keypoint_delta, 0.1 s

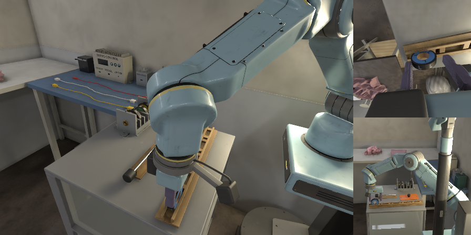R 13 303 232, 0 100 0, 37 0 93, 58. Base. Camera 356, 4 49 87, 100 -8 0

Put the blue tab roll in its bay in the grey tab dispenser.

R500500500506500514495500486 B500500500
